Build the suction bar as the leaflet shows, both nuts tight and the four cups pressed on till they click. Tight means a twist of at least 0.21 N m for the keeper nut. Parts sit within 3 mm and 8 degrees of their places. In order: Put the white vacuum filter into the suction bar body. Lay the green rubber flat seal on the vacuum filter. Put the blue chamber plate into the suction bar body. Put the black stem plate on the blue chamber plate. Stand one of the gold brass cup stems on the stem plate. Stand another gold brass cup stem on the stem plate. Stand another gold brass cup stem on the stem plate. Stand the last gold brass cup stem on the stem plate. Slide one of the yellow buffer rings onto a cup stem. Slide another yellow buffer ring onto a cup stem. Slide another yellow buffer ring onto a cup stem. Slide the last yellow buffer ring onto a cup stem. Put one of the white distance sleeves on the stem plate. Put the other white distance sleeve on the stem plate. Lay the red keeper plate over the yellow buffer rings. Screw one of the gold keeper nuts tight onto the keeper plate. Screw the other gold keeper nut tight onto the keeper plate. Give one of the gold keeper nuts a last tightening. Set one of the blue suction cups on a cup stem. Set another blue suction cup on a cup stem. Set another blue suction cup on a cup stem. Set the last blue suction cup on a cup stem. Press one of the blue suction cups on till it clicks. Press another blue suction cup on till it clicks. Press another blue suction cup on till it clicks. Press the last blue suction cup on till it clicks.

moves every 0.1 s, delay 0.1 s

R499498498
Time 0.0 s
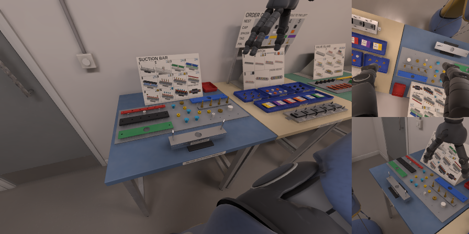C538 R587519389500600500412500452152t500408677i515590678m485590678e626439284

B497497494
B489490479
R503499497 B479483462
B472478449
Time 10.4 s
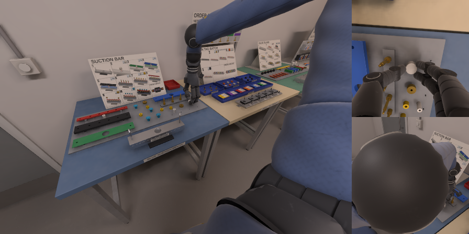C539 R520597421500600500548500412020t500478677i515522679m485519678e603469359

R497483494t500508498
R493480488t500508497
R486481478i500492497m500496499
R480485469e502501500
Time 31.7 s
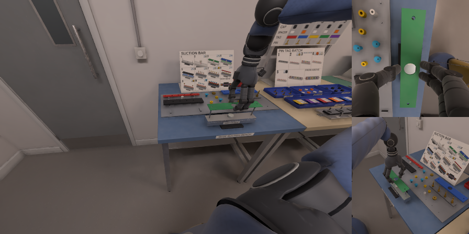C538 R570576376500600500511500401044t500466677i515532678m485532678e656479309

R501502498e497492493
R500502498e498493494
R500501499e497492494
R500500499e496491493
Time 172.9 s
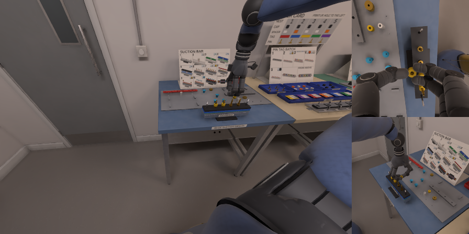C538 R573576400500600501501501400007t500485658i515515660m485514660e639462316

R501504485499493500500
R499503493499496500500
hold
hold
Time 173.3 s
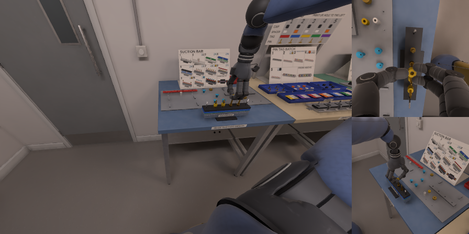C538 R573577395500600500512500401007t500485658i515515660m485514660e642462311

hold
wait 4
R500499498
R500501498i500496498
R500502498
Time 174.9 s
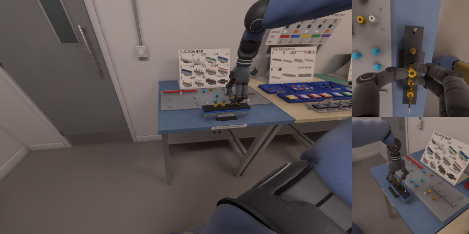C538 R574581395500600500511500401007t500485658i515514660m485514659e643464313

R499498498
R499494499
hold
hold
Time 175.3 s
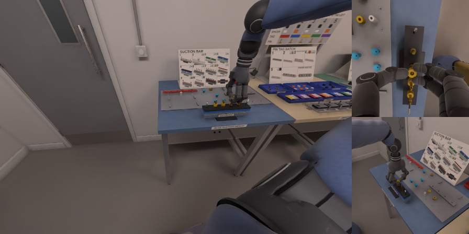C538 R574581395500600500511500401007t500485658i515514659m485514659e643464313

hold
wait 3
R499500498
R500502498
R500503499
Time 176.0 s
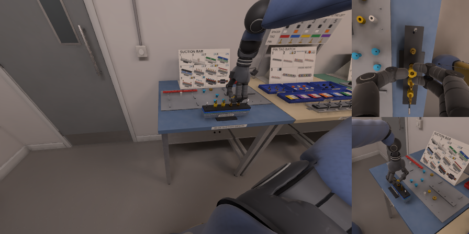C538 R574582395500600500511500401007t500485658i515514660m485514659e643465313

R499504499
R499504499
R500504499
R500504499
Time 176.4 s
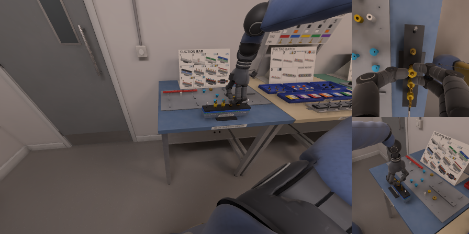C538 R574584395500600500511500401007t500485658i515514660m485514659e643466314

R499504498
R499503498
R499503499
R500504499
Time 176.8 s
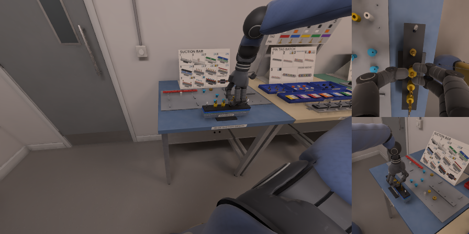C538 R574586394500600500511500401007t500485658i515514660m485514659e644467315

R500504499
R500503499
hold
hold
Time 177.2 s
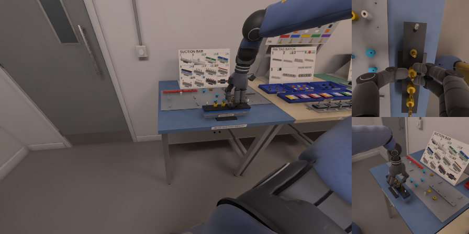C538 R574589395500600500511500401007t500485658i515514660m485514659e644468316

hold
Rt500501500i500498499
Ri500499500m500499500
Rt500499500i500501500m500501500
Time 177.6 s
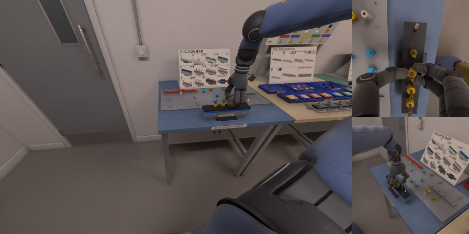C538 R574589395500600500511500401007t500484658i515514660m485514659e644468316

Rt500498500i500503500m500503500
R499497499t500496500i500504500m500504500
R499495499t500495500i500505500m500505500
R499490498i500504500m500504500
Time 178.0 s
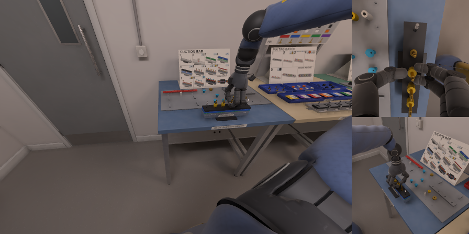C538 R574588395500600500511500401014t500481659i515518660m485517660e644468316

R499484498i500502500
R500476499
R502472502500502500500
R506477510500508500500
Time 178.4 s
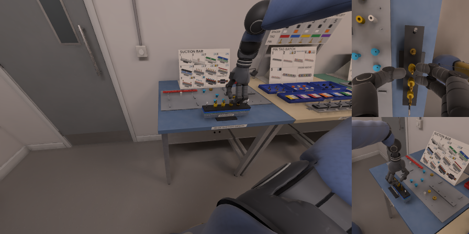C538 R574581395500600500511500401019t500478659i515520660m485520660e643465313

R512486519500515500500
R519495530500522500500
R523501537500527499500
R525509539500530499500
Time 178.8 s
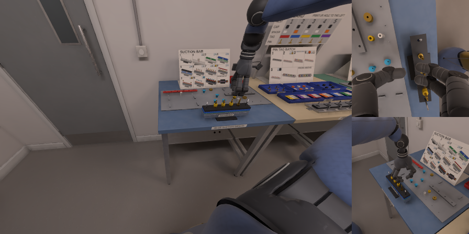C538 R580576405500600500485500401019t500478659i515520660m485520660e641464315

R525515539501531499500
R524521538502531499500
R523523537502530499500
R523524536501529499500
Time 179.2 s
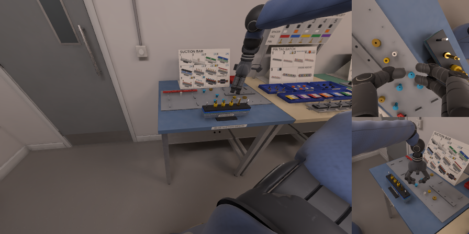C538 R591584423500600499443500418019t500478659i515520660m485520660e640470325

R522523534501528500500
R518521529502523500500
R514517522502518499500
R509513513501512499500
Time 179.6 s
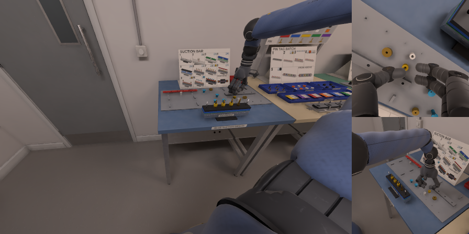C539 R599594437500600499416499445019t500478659i515520660m485520660e639479336

R504510506501507499500
R501504502
hold
R499498499501500500500
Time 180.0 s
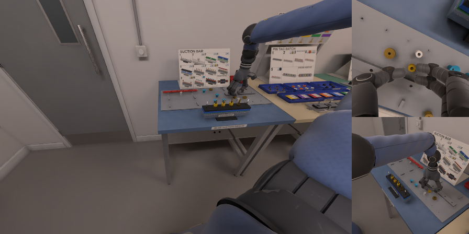C539 R601598440500600500411500454019t500478659i515520660m485520660e639482340

hold
hold
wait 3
R499501498
R499504498
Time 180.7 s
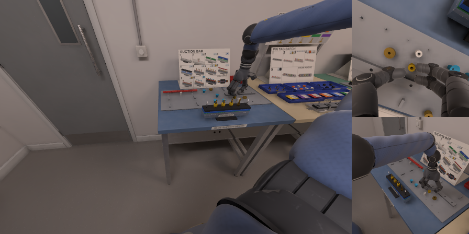C539 R601598440500600500411500454019t500478659i515520660m485520660e640482339

R499508498
R500512499
R500512499
R499509499
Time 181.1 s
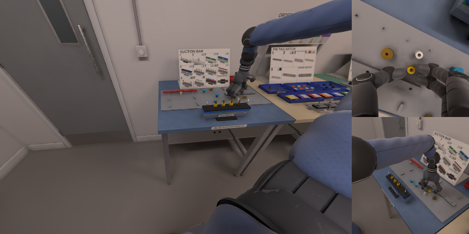C539 R601602440500600500411500454019t500478659i515520660m485520660e640484341

R499504499
R499501498
hold
Rm500500501
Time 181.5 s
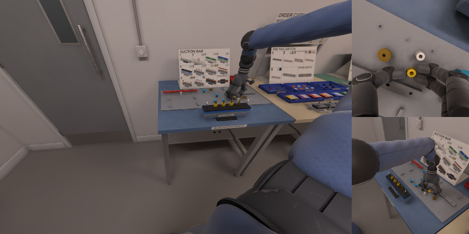C539 R601605440500600500411500454019t500478658i515520660m485520659e641486341

Ri500501501
hold
Rt500504501i500497501m500497501
R500499499t500505500i500496500m500496500
Ri500495500m500495500
Rt500504500i500495500m500495500
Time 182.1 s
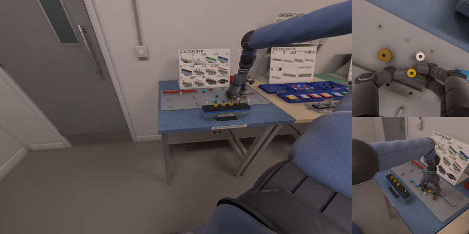C538 R601605440500600500411500454013t500482659i515517660m485517660e641486341

Ri500495500m500496500
Rt500498500i500501500m500496500
Rt500500499i500499499m500500499
Rt500502498i500498499m500499499
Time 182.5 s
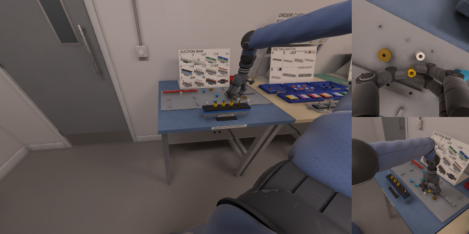C538 R601605440500600500411500454009t500483659i515515660m485513660e641486341

hold
Rt500503499m500498500
Ri500497499
hold
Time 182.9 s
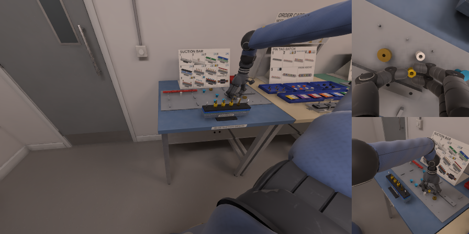C539 R601605440500600500411500454008t500484658i515514659m485514659e641486341

Rt500503499
hold
Rm500498499
hold
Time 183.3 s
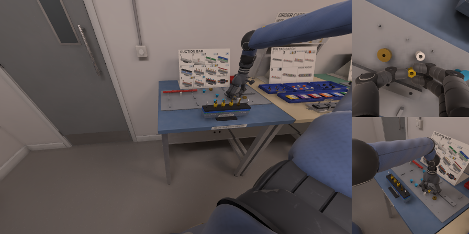C539 R601605440500600500411500454007t500484658i515514659m485513660e641486341

R500495498
R500491498
R499488498
R498487496500498500500
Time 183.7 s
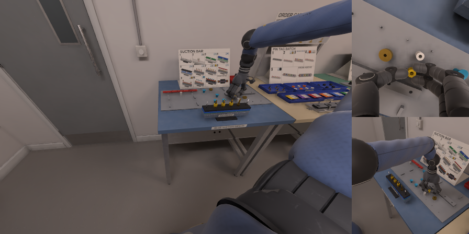C539 R601603440500600500411500454007t500484658i515514660m485513659e641485340

R497483492500494500500
R495478487500490500500
R491475477500483500500
R488474469499477500500
